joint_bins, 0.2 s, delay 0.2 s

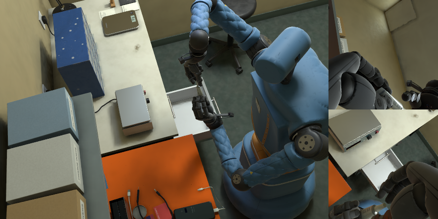R joints 146 35 -95 104 127 -105 144, 423 -126 822, -13 50 -85, 26 -81 -52, 29, tips 17 24 123, 25 68 124, 6 70 124, -13 41 63. L joints 60 3 -89 94 -109 -90 -159, 417 -82 760, 10 -54 84, -50 -75 -43, 0, tips 18 -39 123, 24 -55 124, 6 -56 124, -13 -51 121. Torso joints 241. Camera 645 697 1946, -4 -54 -84, -97 23 -10

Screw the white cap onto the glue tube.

128 128 128 128 128 128 128 97 128 128 128 128 127 128 128 128 128 128 128 128 128 128 128 128 128 128 128 0 128 128 128 128 128 128 128 128 128 128 128 128 128
